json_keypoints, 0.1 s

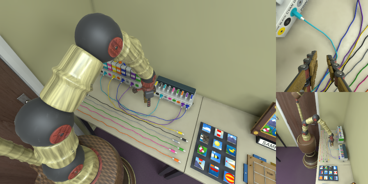R 547 -113 917, 6 -7 -100, -79 -62 0, 24. Base. Camera 60 -253 1708, 54 25 -80, 44 -90 2
{"arm": {"points": [540.5, -104.2, 1036.5, 564.6, -99.0, 917.0, 529.9, -126.4, 916.9]}, "base": [0.0, 0.0, 0.000]}

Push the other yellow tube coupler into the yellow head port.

{"arm": {"points": [529.5, -152.2, 1035.8, 553.9, -150.8, 916.3, 516.2, -174.1, 916.5]}, "base": [-0.1, 0.0, 0.000]}
